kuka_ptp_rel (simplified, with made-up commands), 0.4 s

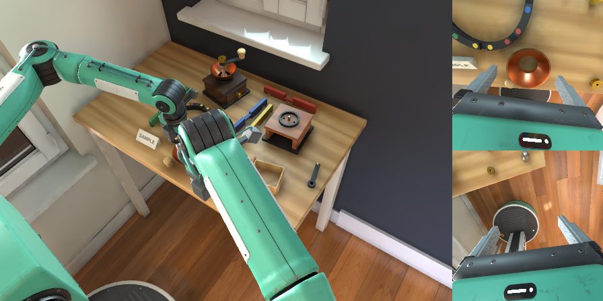R joints 116 54 -92 122 -66 98 -111, 446 -229 285, 0 0 -100, 0 -100 0, 110. L joints 93 28 -100 97 92 -81 68, 591 90 75, 0 -1 -100, 1 -100 1, 110. Torso joints 563. Base. Camera 231 -518 908, 40 47 -79, 67 -73 -9

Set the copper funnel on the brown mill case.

L: PTP_REL {A1 -0.52, A2 -0.12, A3 -0.20, A4 -0.10, A5 -0.47, A6 0.38, A7 -0.17}
